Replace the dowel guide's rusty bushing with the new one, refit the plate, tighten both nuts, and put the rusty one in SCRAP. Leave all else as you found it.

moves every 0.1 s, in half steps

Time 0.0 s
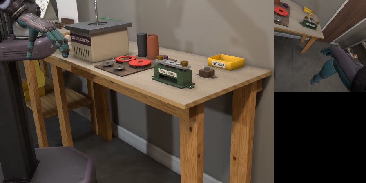C520 R430558504500600500600500502096t515488623i521606624m504606625r487607622l472604602e382457569

R499500503
hold
Ri501500500r500489501l500498501
Ri502500500m501500500r500458494l502476507
R500498500i502500500m502500500r502437467l506446496
Rm502500500r503451448l507440468
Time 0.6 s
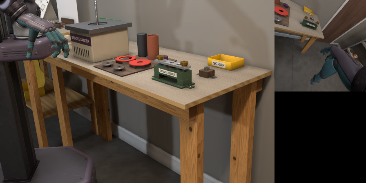C520 R430558504500600500600500502096t515488623i523605624m505606625r488561612l474575609e382457569

Rl505463455
Rl501490466
Rl500500486
Rr500500495l500501494
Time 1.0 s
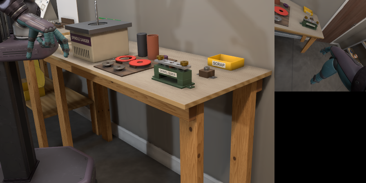C520 R430558504500600500600500502096t515488623i523606624m506606625r490540571l478538563e382457569

B501497500
Rr500500498 B504489500
Rr500500499 B508478500
B512467499
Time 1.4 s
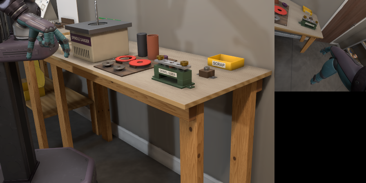C520 R431558500500600500600500502096t515488623i523606624m506606625r490540567l479539560e384457565

B516458499
R501502497 B519451499
B521446499
B522442499
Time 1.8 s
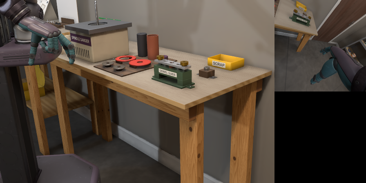C520 R440558479500600500600500502096t515488623i523606624m506606625r490540566l479539560e392457544

B523439499
B523439499
B522442499
B520446499
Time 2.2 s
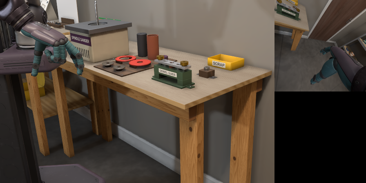C520 R450558452500600500600500502096t515488623i523606624m506606625r490540566l479539560e402457518

B518452499
B516459499
B513468499
B509477499
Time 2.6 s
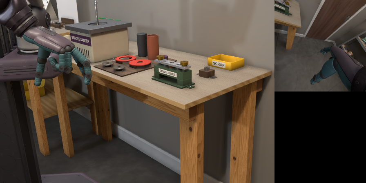C520 R457558433500600500600500502096t515488623i523606624m506606625r490540566l479539560e410457499

B504488500
hold
hold
hold
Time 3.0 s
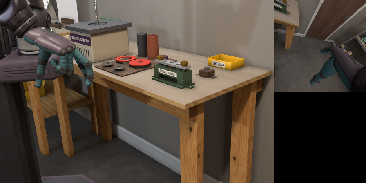C520 R458558431500600500600500502096t515488623i523606624m506606625r490540566l479539560e411457497

hold
hold
hold
hold
hold
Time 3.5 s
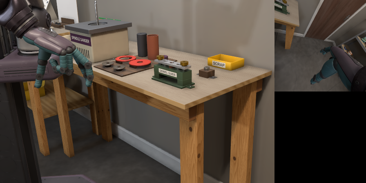C520 R458558430500600500600500502096t515488623i523606624m506606625r490540566l479539560e411457496

R501510502e500510500
R501526502e500526500
R499546503e499544498
R498558501e500554496
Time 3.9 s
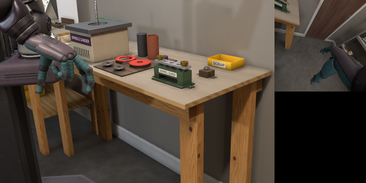C520 R458562430500600500600500502096t515488623i523606624m506606625r490540566l479539560e411461496

R498564501e500558496
R500560500e501558497
R501546502e500554504
R501526502e499536507
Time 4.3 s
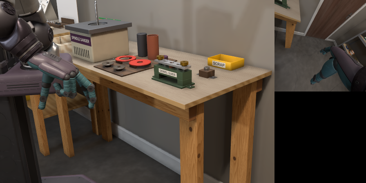C520 R458572430500600500600500502096t515488623i523606624m506606625r490540566l479539560e411470495

hold
hold
hold
hold
R507498519501508502500t500511501i500485501m500488500
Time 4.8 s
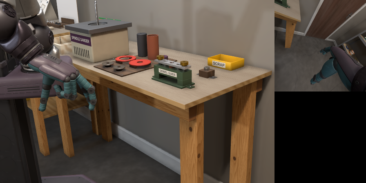C520 R458573430500600500600500502096t515488623i523606624m506606625r490540566l479539560e411472496

R519496540499520503500
R535492572499536507500t500513501i501488500m500488500
R548488601500550509500t500512500i501489500m500488500
R558486621501562511500t500512500i500488500m500488500
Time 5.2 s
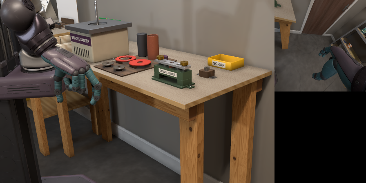C520 R464572442496600501598504481066t515505625i524585626m506588625r490540566l479539560e413468507

R561484631503568510500t500511500i500488500m500488500
R558486625503564510500t500511500i500490500m500488500
R553486615504560507500t500510500i500495500m500493500
R550488605502556504500t500503500i500496500m500495500
